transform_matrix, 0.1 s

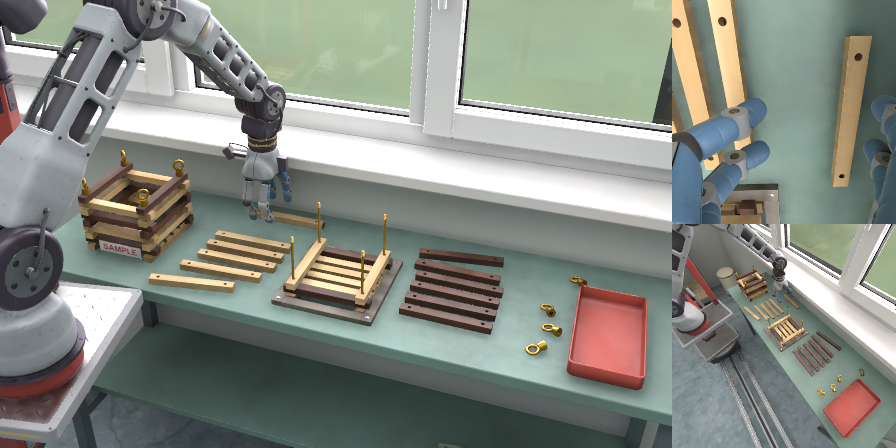R 569 520 781, -1 0 -100, 20 98 0, 76, tips 19 -20 147, 18 72 147, -18 72 147, -18 -20 146. Base. Camera 932 -828 1584, -13 85 -52, 99 16 0
matrix: -0.980 0.199 -0.006 0.569 0.199 0.980 0.003 0.520 0.007 0.002 -1.000 0.781; gripper: 0.076; thumb: 0.019 -0.020 0.147; index: 0.018 0.072 0.147; middle: -0.018 0.072 0.147; ring: -0.018 -0.020 0.146
base: 0.000 0.000 0.000

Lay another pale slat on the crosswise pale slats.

matrix: -0.980 0.196 -0.007 0.569 0.196 0.981 0.006 0.520 0.008 0.005 -1.000 0.782
